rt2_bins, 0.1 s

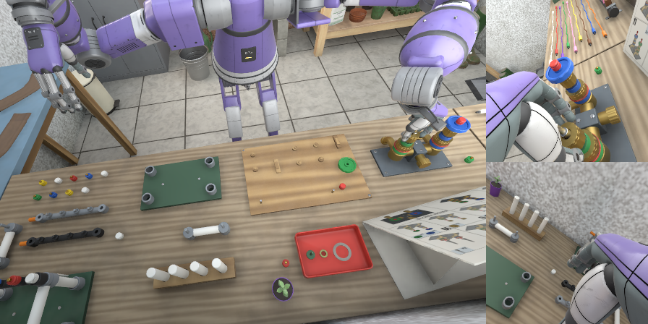R 295 -437 317, 0 0 -100, 100 0 0, 96, tips 15 -12 123, 21 106 124, 4 106 125, -13 107 122. L 458 386 127, 0 0 -100, 24 -97 0, 35, tips 15 -22 124, 24 -72 125, 6 -72 126, -10 -40 66. Base. Camera 791 -78 663, -53 -1 -85, 14 99 -9

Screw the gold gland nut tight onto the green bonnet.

0 128 128 128 128 128 128 0 128 128 128 128 128 128 128 128 128 128 128 128 128 128 128 128 128 128 166 128 127 128 128 128 128 128 130 127 128 128 128 128 128 128
